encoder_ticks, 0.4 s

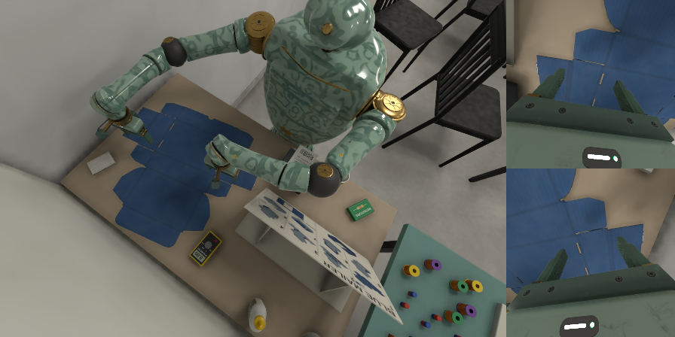R joints 81 45 -62 61 115 -119 35, 591 -403 86, -1 5 -100, 31 -95 -5, 92. L joints 104 1 -104 79 124 -89 120, 484 -61 87, 1 -5 -100, 29 -96 6, 91. Torso joints 298. Base. Camera 662 172 897, -31 -18 -93, -65 76 7
2968,2565,1343,2747,3359,691,2444,92,3233,2059,870,2947,3458,1035,3409,91,298,0,0,2048

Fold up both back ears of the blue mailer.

2963,2452,1353,2559,3255,777,2319,92,3164,2049,864,2845,3411,1056,3320,91,298,0,0,2048
